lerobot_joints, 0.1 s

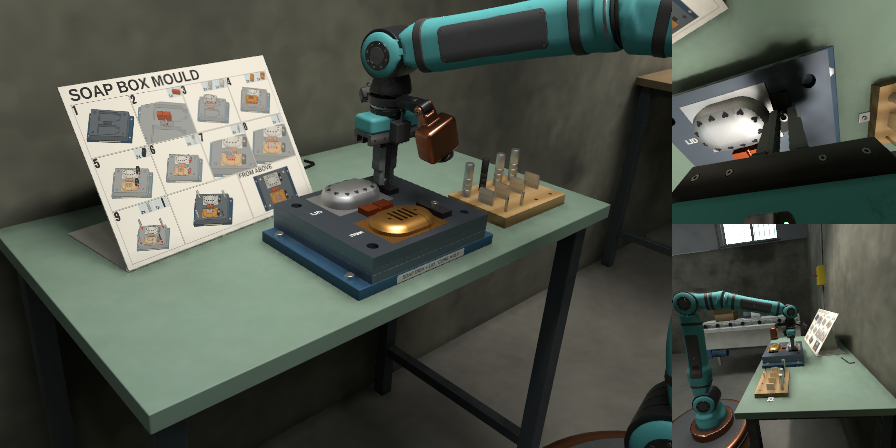R joints -6 -2 107 0 74 -166, 632 55 910, 0 0 -100, -15 -99 0, 12. Camera -72 929 1332, 62 -66 -42, -72 -69 3
{"j1.pos": -5.6, "j2.pos": -1.5, "j3.pos": 106.7, "j4.pos": -0.2, "j5.pos": 74.4, "j6.pos": -166.0, "grip.pos": 11}

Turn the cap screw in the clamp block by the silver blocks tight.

{"j1.pos": -5.7, "j2.pos": -1.4, "j3.pos": 106.6, "j4.pos": -0.2, "j5.pos": 74.6, "j6.pos": -137.9, "grip.pos": 0}
